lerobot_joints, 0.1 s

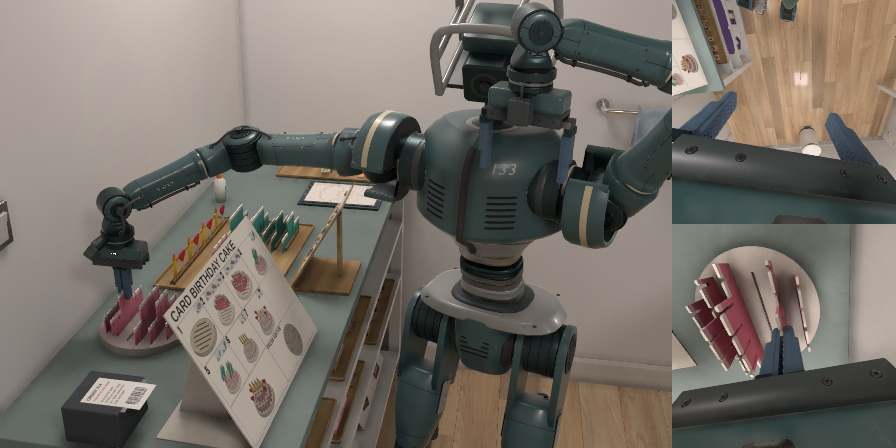R joints 57 83 -72 55 -85 75 -48, 345 -694 94, 0 -1 -100, 33 -94 0, 2. L joints 160 35 -114 96 -34 106 -123, 314 161 540, 0 0 -100, 0 100 0, 110. Torso joints 480. Base. Camera 1486 559 1001, -77 -48 -42, -53 85 -1
{"right_j1.pos": 56.6, "right_j2.pos": 82.9, "right_j3.pos": -72.4, "right_j4.pos": 55.2, "right_j5.pos": -84.6, "right_j6.pos": 75.0, "right_j7.pos": -48.4, "right_grip.pos": 2, "left_j1.pos": 159.7, "left_j2.pos": 35.2, "left_j3.pos": -113.5, "left_j4.pos": 95.9, "left_j5.pos": -33.8, "left_j6.pos": 105.9, "left_j7.pos": -123.1, "left_grip.pos": 100, "t1.pos": 479.6, "forward.pos": 0.0, "left.pos": 0.0, "turn_left.pos": 0.0}

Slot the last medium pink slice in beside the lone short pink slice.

{"right_j1.pos": 55.7, "right_j2.pos": 81.7, "right_j3.pos": -72.7, "right_j4.pos": 53.4, "right_j5.pos": -83.8, "right_j6.pos": 74.1, "right_j7.pos": -49.6, "right_grip.pos": 0, "left_j1.pos": 159.6, "left_j2.pos": 34.9, "left_j3.pos": -113.5, "left_j4.pos": 95.7, "left_j5.pos": -33.7, "left_j6.pos": 105.9, "left_j7.pos": -123.0, "left_grip.pos": 100, "t1.pos": 479.5, "forward.pos": 0.0, "left.pos": 0.0, "turn_left.pos": 0.0}
